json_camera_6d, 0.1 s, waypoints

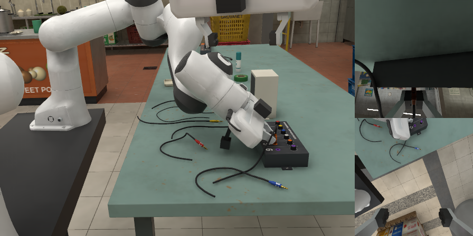R 93 -117 487, 14 88 45, 89 8 -44, 80. L 228 45 828, 77 64 4, 28 -38 88, 7. Camera 407, -4 -93 -36
{"right": {"position": [0.093, -0.117, 0.487], "rotation": [0.422, -0.462, 0.780, 0.895, 0.075, -0.440], "gripper": 0.080}, "left": {"position": [0.228, 0.045, 0.828], "rotation": [-0.580, 0.664, 0.472, 0.278, -0.384, 0.881], "gripper": 0.007}}

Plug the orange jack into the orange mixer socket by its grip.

{"right": {"position": [0.094, -0.117, 0.486], "rotation": [0.423, -0.462, 0.780, 0.895, 0.076, -0.440], "gripper": 0.080}, "left": {"position": [0.228, 0.050, 0.831], "rotation": [-0.596, 0.650, 0.472, 0.277, -0.385, 0.880], "gripper": 0.000}}
